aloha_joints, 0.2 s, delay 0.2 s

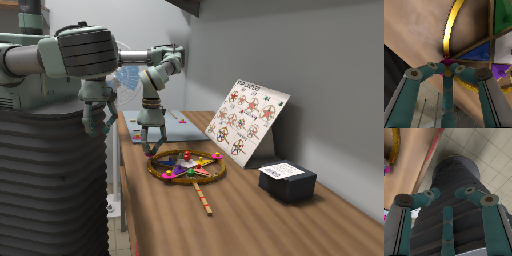R joints 99 19 -85 142 -113 107 61, 267 -61 149, 0 0 -100, -89 -46 0, 31, tips 0 -24 147, 20 12 146, -21 12 146. L joints 96 24 -104 120 -119 92 89, 393 69 55, 0 0 -100, 93 36 0, 10, tips 0 12 146, 11 -7 146, -12 -7 146. Torso joints 305. Base. Camera 698 -838 418, -17 94 -28, 98 20 6
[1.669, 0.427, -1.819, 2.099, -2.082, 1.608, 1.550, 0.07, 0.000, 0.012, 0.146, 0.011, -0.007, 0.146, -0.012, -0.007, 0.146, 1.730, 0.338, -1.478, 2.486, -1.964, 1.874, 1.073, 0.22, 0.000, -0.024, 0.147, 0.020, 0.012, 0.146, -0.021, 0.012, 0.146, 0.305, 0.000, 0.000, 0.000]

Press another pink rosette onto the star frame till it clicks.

[1.648, 0.427, -1.833, 2.095, -2.104, 1.596, 1.555, 0.00, 0.000, 0.000, 0.140, -0.003, 0.002, 0.137, 0.003, 0.001, 0.137, 1.730, 0.338, -1.478, 2.486, -1.964, 1.874, 1.073, 0.22, 0.000, -0.024, 0.147, 0.020, 0.012, 0.146, -0.020, 0.012, 0.146, 0.305, 0.000, 0.000, 0.000]
